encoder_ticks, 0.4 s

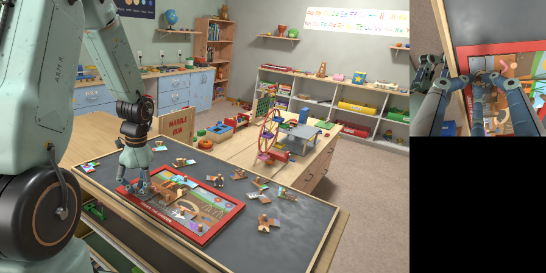R joints 64 22 127 17 27 46, 150 -351 41, 1 -2 -100, -56 -83 1, 15, tips 0 -16 145, 14 9 146, -12 8 146. Torso joints 258. Base. Camera -388 97 511, 53 -76 -39, -80 -60 8
2771,2296,3493,2241,2356,2567,15,0,-16,145,14,9,146,-12,8,146,258,0,0,2048

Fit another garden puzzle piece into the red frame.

2768,2263,3483,2219,2397,2600,35,0,-25,146,23,13,146,-22,13,146,258,0,0,2048
